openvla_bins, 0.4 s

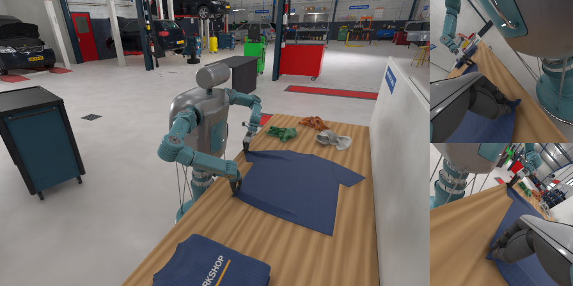R 107 248 1257, 2 89 45, 47 -41 78, 0, tips 14 34 125, 22 48 125, 3 51 126. L 215 52 1635, 2 89 45, 46 -41 78, 0, tips 16 -36 125, 21 -50 126, 6 -50 125. Base. Camera 1623, -3 -89 -45

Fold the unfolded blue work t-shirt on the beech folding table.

127 125 127 128 127 127 0 128 128 128 128 128 128 128 128 128 127 125 127 128 130 129 0 128 128 128 128 128 128 128 128 128 128 128 128
